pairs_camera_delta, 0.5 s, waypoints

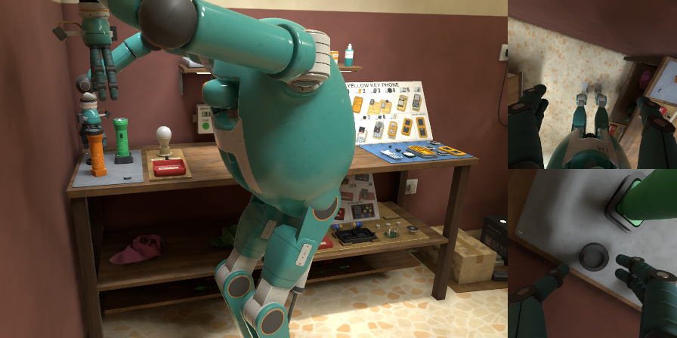R -608 -82 1569, -2 95 31, 80 21 -57, 67, tips 0 -42 146, 12 42 146, -12 41 147. L -335 -176 915, -2 95 32, -48 -29 83, 126, tips 0 75 145, 12 -74 147, -12 -74 147. Base. Camera 1221, 2 -95 -32

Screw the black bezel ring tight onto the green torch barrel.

R: position x=-1 y=+21 z=+6 rotation rx=+0.3 ry=-2.3 rz=-0.3 grip=+1 thumb thumb_x=+0 thumb_y=+0 thumb_z=+0 index index_x=+0 index_y=+0 index_z=+0 middle middle_x=+0 middle_y=+1 middle_z=+0 | L: position x=+0 y=-1 z=+0 | base forward=+0 left=+0 turn_left=+0.0
